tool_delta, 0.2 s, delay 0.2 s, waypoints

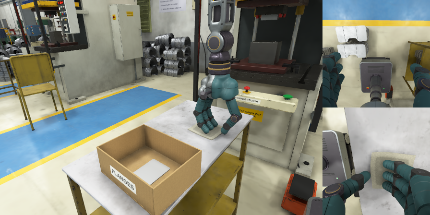R 226 418 751, 4 100 -4, -73 5 68, 36, tips 0 -32 230, 37 31 234, 0 32 234, -37 31 234. L 365 138 -96, 0 100 0, -77 0 64, 202, tips 0 120 232, 37 -117 234, 0 -117 234, -37 -117 234. Camera 1169, -2 39 92, 100 4 0

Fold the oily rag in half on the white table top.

R498489502501500499504t500496501i500501501m500501501r500502501 L500501500
